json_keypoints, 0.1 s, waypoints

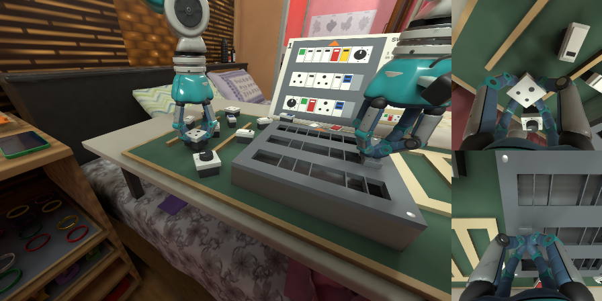R 433 -150 76, 2 0 -100, 88 47 2, 0, tips 0 -6 120, 7 0 120, 0 6 120, -7 0 120. L 481 173 50, 0 2 -100, 95 -30 -1, 40, tips 0 26 123, 27 0 123, 0 -27 122, -26 0 122. Camera 164 22 202, 84 21 -50, 24 -97 0
{"right": {"points": [431.4, -150.4, 195.9, 424.6, -154.6, 75.7, 442.3, -145.2, 76.0], "thumb": [0.0, -6.0, 119.9], "index": [6.9, 0.0, 120.2], "middle": [0.0, 6.0, 120.1], "ring": [-7.0, 0.0, 120.1]}, "left": {"points": [481.1, 170.4, 170.3, 509.6, 163.7, 50.2, 452.5, 181.4, 50.5], "thumb": [0.0, 26.3, 122.7], "index": [26.8, 0.0, 122.5], "middle": [0.0, -26.9, 122.3], "ring": [-26.0, 0.0, 122.2]}}

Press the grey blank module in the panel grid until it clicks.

{"right": {"points": [432.4, -152.4, 187.2, 424.5, -156.4, 67.1, 442.1, -147.0, 67.3], "thumb": [0.0, 0.0, 116.5], "index": [-4.1, 0.0, 113.6], "middle": [0.0, -5.1, 113.6], "ring": [4.0, 0.0, 113.5]}, "left": {"points": [481.1, 169.1, 170.4, 502.5, 164.5, 50.2, 459.4, 177.9, 50.5], "thumb": [0.0, 14.9, 118.2], "index": [11.0, 0.0, 116.3], "middle": [0.0, -11.4, 116.0], "ring": [-10.9, 0.0, 116.1]}}
